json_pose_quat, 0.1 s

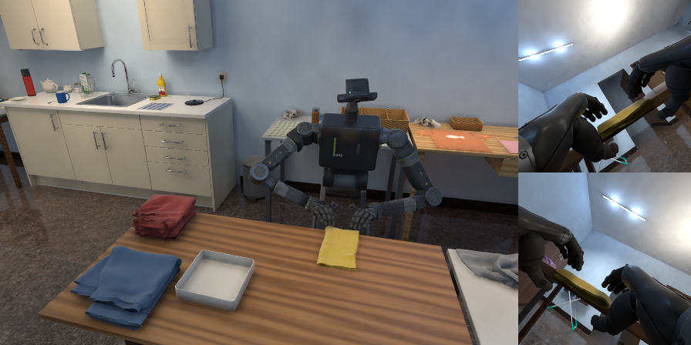R 485 -51 -2, 84 34 -43, 40 16 90, 55, tips 15 12 124, 21 82 126, 4 82 125, -12 83 122, -28 85 109. L 484 50 -1, 84 -34 -43, -40 15 -90, 56, tips 15 -11 124, 21 -82 125, 4 -82 125, -12 -83 122, -28 -84 109. Base. Camera 1762 -29 843, -88 -23 -42, -24 97 -2
{"right": {"position": [0.485, -0.051, -0.002], "rotation": [0.297, 0.472, 0.700, 0.446], "gripper": 0.055, "thumb": [0.015, 0.012, 0.124], "index": [0.021, 0.082, 0.126], "middle": [0.004, 0.082, 0.125], "ring": [-0.012, 0.083, 0.122], "little": [-0.028, 0.085, 0.109]}, "left": {"position": [0.484, 0.050, -0.001], "rotation": [0.298, -0.475, 0.698, -0.445], "gripper": 0.056, "thumb": [0.015, -0.011, 0.124], "index": [0.021, -0.082, 0.125], "middle": [0.004, -0.082, 0.125], "ring": [-0.012, -0.083, 0.122], "little": [-0.028, -0.084, 0.109]}, "base": [0.000, 0.000, 0.000]}

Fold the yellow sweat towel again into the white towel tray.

{"right": {"position": [0.495, -0.049, -0.002], "rotation": [0.298, 0.472, 0.699, 0.447], "thumb": [0.015, 0.011, 0.124], "little": [-0.027, 0.084, 0.109]}, "left": {"position": [0.494, 0.048, -0.001], "rotation": [0.299, -0.475, 0.698, -0.445], "middle": [0.004, -0.083, 0.125]}}
